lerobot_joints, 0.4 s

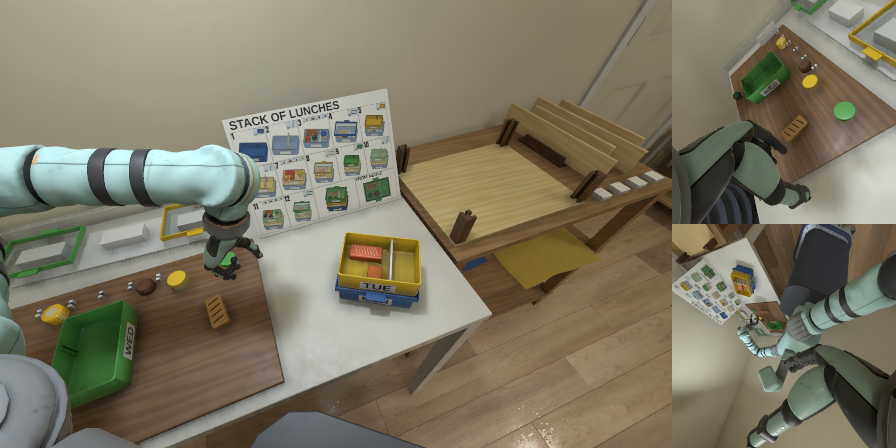R joints 141 135 -76 81 -60 152 -66, 139 -452 630, 38 83 41, -28 53 -80, 81, tips 13 -10 103, 18 89 104, 3 90 105. L joints 72 81 -68 130 134 -117 -117, 354 278 145, 27 -24 -93, 71 -61 36, 32, tips 13 -8 105, 13 -69 105, 5 -37 63. Torso joints 247. Base. Head 16 42. Camera 135 22 571, 63 21 -75, 28 -96 -3
{"right_j1.pos": 141.2, "right_j2.pos": 135.2, "right_j3.pos": -75.6, "right_j4.pos": 80.8, "right_j5.pos": -60.2, "right_j6.pos": 151.9, "right_j7.pos": -66.3, "right_grip.pos": 100, "right_thumb_x.pos": 12.6, "right_thumb_y.pos": -10.4, "right_thumb_z.pos": 103.3, "right_index_x.pos": 17.8, "right_index_y.pos": 89.0, "right_index_z.pos": 104.3, "right_middle_x.pos": 3.4, "right_middle_y.pos": 89.6, "right_middle_z.pos": 105.3, "left_j1.pos": 71.6, "left_j2.pos": 81.1, "left_j3.pos": -68.3, "left_j4.pos": 129.9, "left_j5.pos": 134.2, "left_j6.pos": -116.8, "left_j7.pos": -116.6, "left_grip.pos": 40, "left_thumb_x.pos": 12.8, "left_thumb_y.pos": -7.8, "left_thumb_z.pos": 104.5, "left_index_x.pos": 12.7, "left_index_y.pos": -68.7, "left_index_z.pos": 105.5, "left_middle_x.pos": 5.3, "left_middle_y.pos": -36.5, "left_middle_z.pos": 62.9, "t1.pos": 247.1, "forward.pos": 0.0, "left.pos": 0.0, "turn_left.pos": 0.0, "pan.pos": 16.1, "tilt.pos": 41.7}

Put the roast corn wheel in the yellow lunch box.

{"right_j1.pos": 141.2, "right_j2.pos": 135.1, "right_j3.pos": -75.6, "right_j4.pos": 80.8, "right_j5.pos": -60.2, "right_j6.pos": 151.8, "right_j7.pos": -66.3, "right_grip.pos": 100, "right_thumb_x.pos": 12.6, "right_thumb_y.pos": -10.3, "right_thumb_z.pos": 103.3, "right_index_x.pos": 17.8, "right_index_y.pos": 89.0, "right_index_z.pos": 104.3, "right_middle_x.pos": 3.4, "right_middle_y.pos": 89.6, "right_middle_z.pos": 105.3, "left_j1.pos": 61.8, "left_j2.pos": 97.0, "left_j3.pos": -67.3, "left_j4.pos": 129.0, "left_j5.pos": 131.9, "left_j6.pos": -108.5, "left_j7.pos": -122.4, "left_grip.pos": 39, "left_thumb_x.pos": 12.8, "left_thumb_y.pos": -8.9, "left_thumb_z.pos": 104.5, "left_index_x.pos": 12.7, "left_index_y.pos": -70.0, "left_index_z.pos": 105.4, "left_middle_x.pos": 5.0, "left_middle_y.pos": -36.1, "left_middle_z.pos": 62.4, "t1.pos": 247.1, "forward.pos": 0.0, "left.pos": 0.1, "turn_left.pos": 0.0, "pan.pos": 16.0, "tilt.pos": 41.6}
